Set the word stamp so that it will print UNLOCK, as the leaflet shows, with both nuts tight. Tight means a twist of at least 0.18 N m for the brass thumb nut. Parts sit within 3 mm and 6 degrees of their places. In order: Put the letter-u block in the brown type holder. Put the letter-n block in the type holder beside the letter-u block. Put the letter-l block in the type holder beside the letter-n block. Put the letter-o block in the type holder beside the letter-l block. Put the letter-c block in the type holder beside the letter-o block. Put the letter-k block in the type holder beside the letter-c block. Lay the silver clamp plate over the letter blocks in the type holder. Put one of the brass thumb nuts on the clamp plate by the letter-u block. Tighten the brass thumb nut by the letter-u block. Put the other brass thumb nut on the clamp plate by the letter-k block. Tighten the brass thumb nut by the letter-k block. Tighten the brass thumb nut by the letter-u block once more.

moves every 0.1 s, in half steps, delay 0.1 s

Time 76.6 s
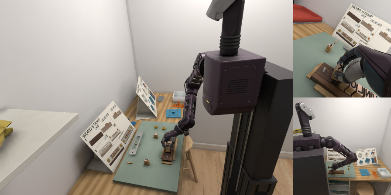C527 R511686444477594475405483525019t513523604i520554605m505555605r492535547l482535543e565611501

R504508502
hold
hold
hold
hold
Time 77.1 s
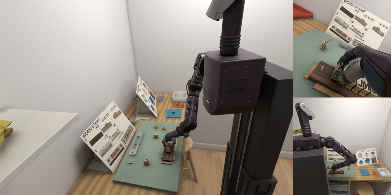C527 R512687445476594477406484531019t513523604i520554605m505555605r491536547l482535543e566612500

hold
hold
R497500497
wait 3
R500506503500504494500
R498512507501508489500
R498514504
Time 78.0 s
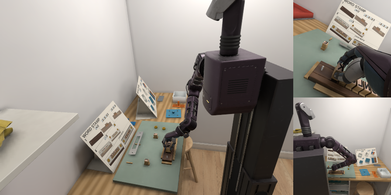C527 R512688445478595477407486533019t513523604i520554605m505555605r491536547l482535543e565613499

R499512501
R499514499
R499514499
R500512497
